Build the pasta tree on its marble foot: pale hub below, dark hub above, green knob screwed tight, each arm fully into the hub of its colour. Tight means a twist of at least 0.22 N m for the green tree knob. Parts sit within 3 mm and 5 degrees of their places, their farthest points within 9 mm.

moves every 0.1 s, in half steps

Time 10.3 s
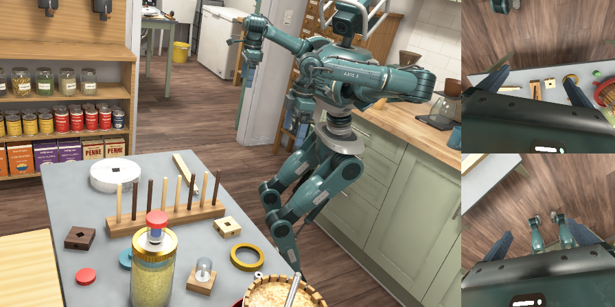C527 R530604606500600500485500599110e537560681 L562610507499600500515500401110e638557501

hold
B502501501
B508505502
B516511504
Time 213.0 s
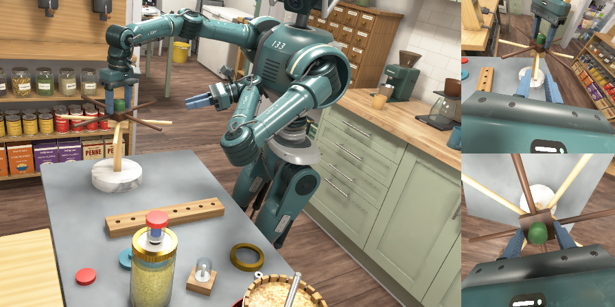C527 R430615519500600499447499415059e470555583 L479605528408535483481500598027e521604465

R500500500501508499500
R500498500500506500490
R500498500500502500490
R500498500500500500490
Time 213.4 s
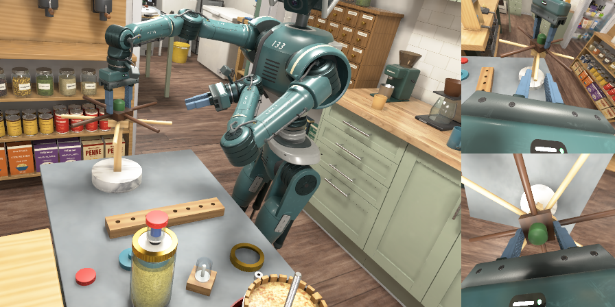C527 R430615519500600500444500417059e470555582 L479605528408535483481500598027e521604465

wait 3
R501500499
hold
R500502500500498500500
R500502500500496500500
R501502499500494500500
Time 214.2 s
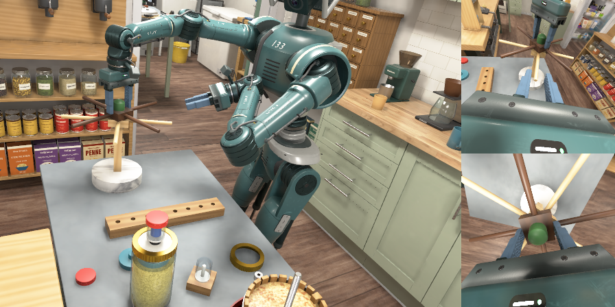C527 R430615519500600500445500416059e471555582 L479605528408535483481500598027e521604465

R501502499500494500500
hold
hold
R500502500500498500510
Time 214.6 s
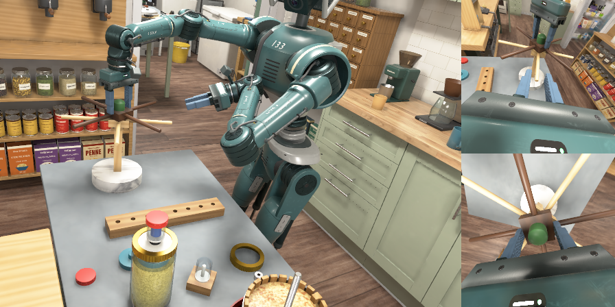C527 R430615519500600500447500415059e471555582 L479605528408535483481500598027e521604465

R500502500500498500509
R500502500500500500500
hold
hold
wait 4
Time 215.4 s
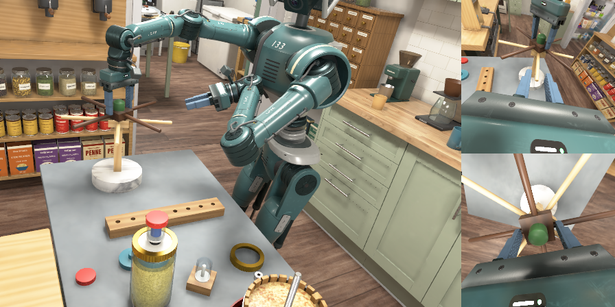C527 R430615519500600500448500415068e471555582 L479605528408535483481500598027e521604465

hold
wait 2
R500494500
R500482500
R501478499
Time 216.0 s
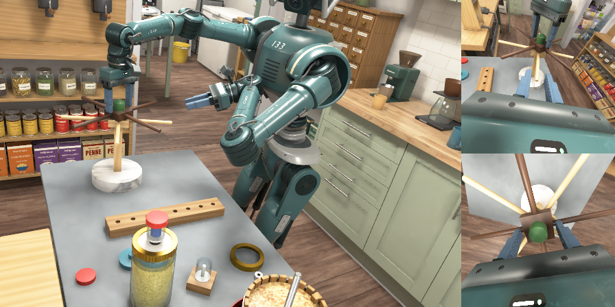C527 R430612519500600500448500415068e471554582 L479605528408535483481500598027e521604465

hold
hold
R500500500500500500460
R500500500500500500460
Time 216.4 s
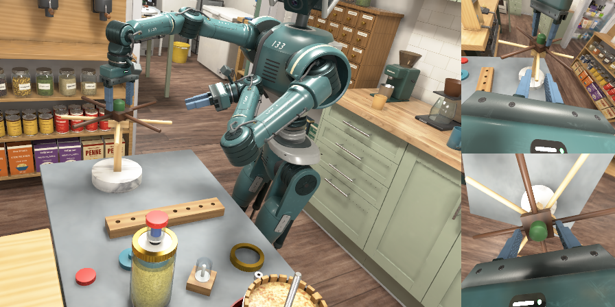C527 R431612518500600500448500415064e471553582 L479605528408535483481500598027e521604465

R500500500500500500460
R500500500500500500460
R500500500500500500460
R500500500500500500460
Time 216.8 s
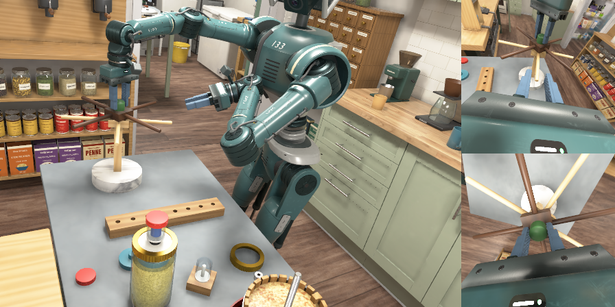C527 R431612518500600500448500415034e471553582 L479605528408535483481500598027e521604465

R499500501500500500466
hold
hold
hold
R500500500
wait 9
R500502500
hold
hold
R500502500500506500500
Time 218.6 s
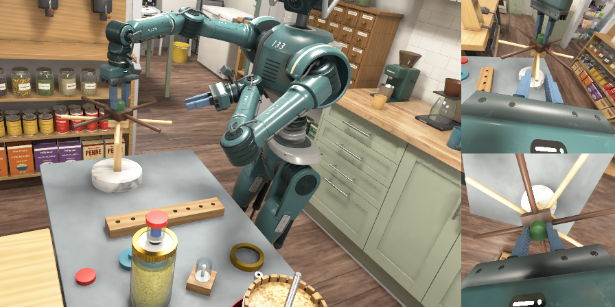C527 R430612518500600500448500415033e471553582 L479605528408535483481500598027e521604465

R500502500500512500500
R500502500500516500500
R500502500500520500500
R500502500500522500500
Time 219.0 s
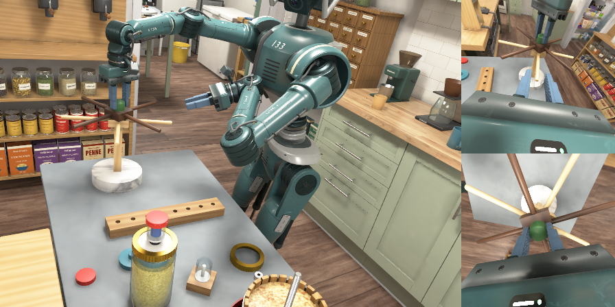C527 R430612518500600500438500421033e471553582 L479605528408535483481500598027e521604465

R500502500500520500500
R500502500500520500500
R500502500500522500500
R500502500501522501500
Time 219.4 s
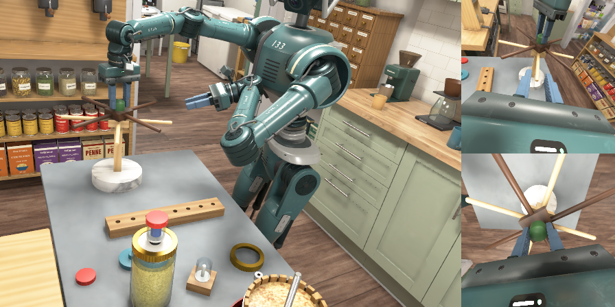C527 R430612518500600500427500432033e471553582 L479605528408535483481500598027e521604465

R500502500501520501500
R500502500500520500500
R500502500500520500500
R500502500500516500500
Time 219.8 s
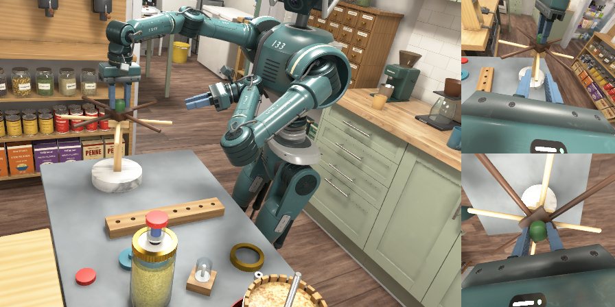C527 R431612518500600500418499442033e471553582 L479605528408535483481500598027e521604465

R499502501501512499500
R499502501501510499500
R500502500500508500500
R500502500500508500500
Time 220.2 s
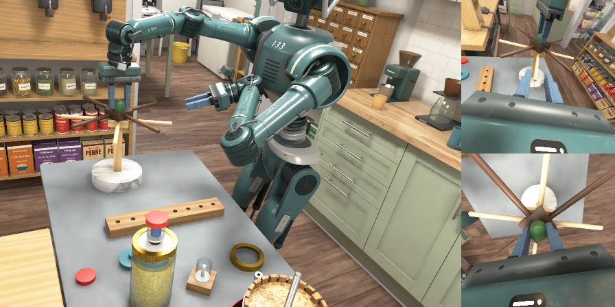C527 R430612518500600500414500449033e471553582 L479605528408535483481500598027e521604465

R500502500500508500500
R500500500500498500500
hold
hold
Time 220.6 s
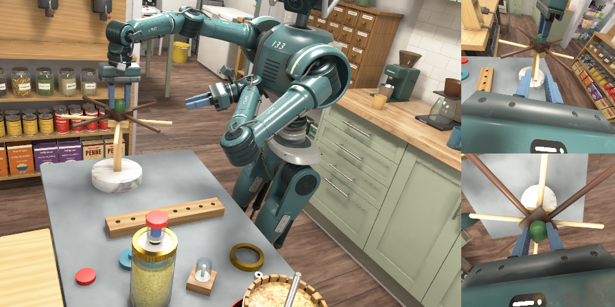C527 R430612518500600500413500450033e471553582 L479605528408535483481500598027e521604465

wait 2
R500500500500496500500
R499500499500494500500
R499500499500494500500
hold
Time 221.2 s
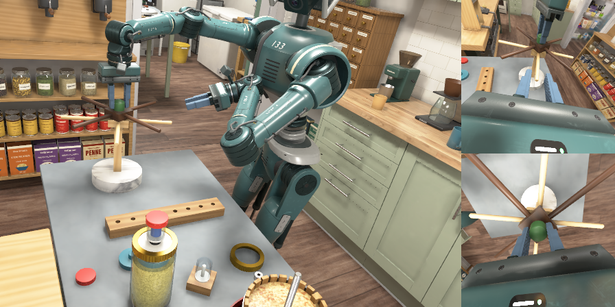C527 R430612518500600500414500448033e471553582 L479605528408535483481500598027e521604465

hold
R500500500500498500518
hold
hold
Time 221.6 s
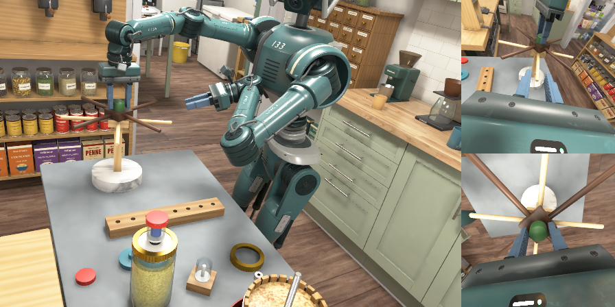C527 R430612518500600500415500447045e471553581 L479605528408535483481500598027e521604465

hold
R500498500500500500524
R500482500
R500460500
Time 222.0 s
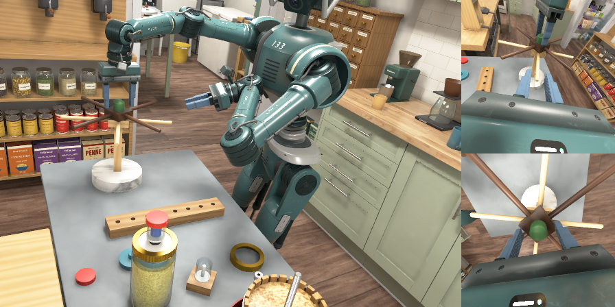C527 R430610518500600500415500447068e471552581 L479605528408535483481500598027e521604465

R500444500
R500436500
R500444500
R500458500
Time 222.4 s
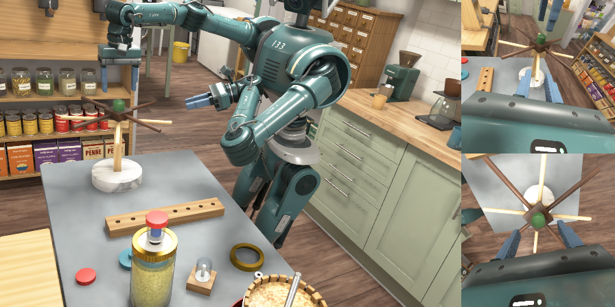C527 R430597518500600500415500447075e473547580 L479605528408535483481500598027e521604465

R500476500
R500492500
hold
hold
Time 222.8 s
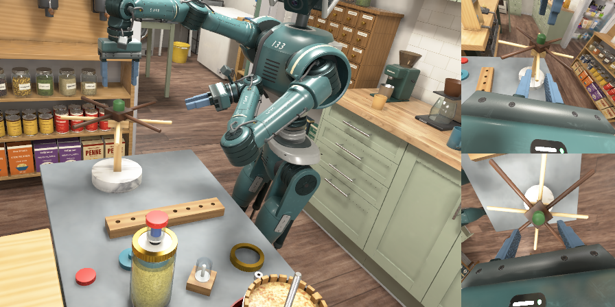C527 R430594518500600500415500447075e474546580 L479605528408535483481500598027e521604465

hold
hold
hold
hold
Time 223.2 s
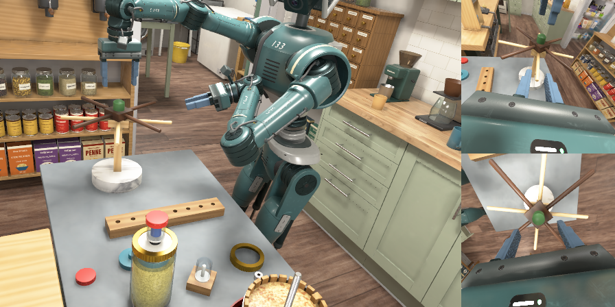C527 R430594518500600500415500447075e474546580 L479605528408535483481500598027e521604465

hold
hold
hold
hold
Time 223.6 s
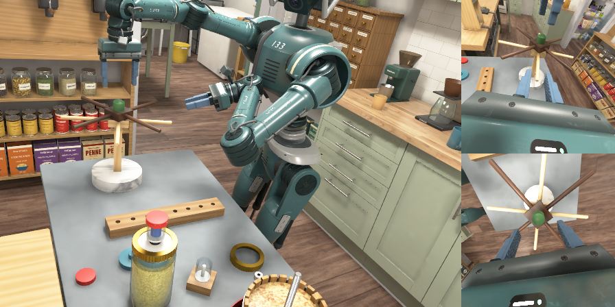C527 R430594518500600500415500447075e474546580 L479605528408535483481500598027e521604465

done
